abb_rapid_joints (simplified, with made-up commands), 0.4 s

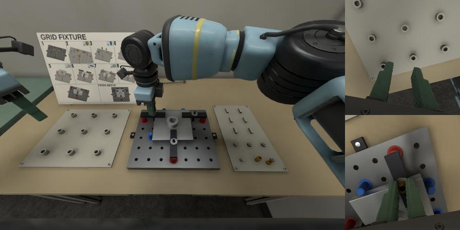R joints 137 -2 -99 72 108 -85 -11, 515 75 76, -1 1 -100, 99 -12 -1, 12. L joints 138 71 -82 114 105 -109 16, 425 365 159, 0 0 -100, -51 -86 0, 29. Torso joints 342. Base. Head 0 48. Camera 214 0 384, 67 0 -74, 0 -100 0
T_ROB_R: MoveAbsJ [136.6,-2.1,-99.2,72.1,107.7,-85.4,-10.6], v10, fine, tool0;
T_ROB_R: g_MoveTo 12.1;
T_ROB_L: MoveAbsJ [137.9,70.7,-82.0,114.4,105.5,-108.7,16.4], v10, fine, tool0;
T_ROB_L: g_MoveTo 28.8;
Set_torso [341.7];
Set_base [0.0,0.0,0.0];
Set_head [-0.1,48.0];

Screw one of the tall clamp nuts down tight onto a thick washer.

T_ROB_R: MoveAbsJ [139.8,-2.9,-103.9,71.7,112.7,-82.5,38.0], v50, fine, tool0;
T_ROB_R: g_MoveTo 0.1;
T_ROB_L: MoveAbsJ [138.0,70.6,-81.9,114.4,105.5,-108.8,16.4], v10, fine, tool0;
Set_base [0.0,-0.1,0.0];
Set_head [-0.3,48.0];
